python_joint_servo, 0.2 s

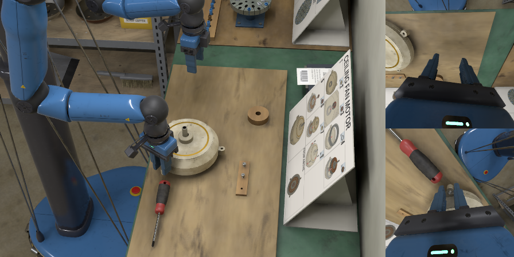R joints -1 -20 111 0 -91 -59, 310 -213 64, 0 0 -100, -87 50 0, 23. L joints -19 -8 118 0 -110 8, 360 120 159, 0 -1 -100, 19 98 -1, 51. Torso joints 828. Base. Camera 640 -1313 1436, -14 67 -73, 99 15 -6
right.servo_j([-0.015, -0.347, 1.935, -0.003, -1.586, -1.036])
right.gripper.move(0.023)
left.servo_j([-0.325, -0.143, 2.065, 0.007, -1.922, 0.133])
left.gripper.move(0.051)
torso.move(0.828)
base.move(0.000, 0.000, 0.000)

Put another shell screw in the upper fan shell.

right.servo_j([-0.017, -0.346, 1.959, -0.003, -1.611, -1.035])
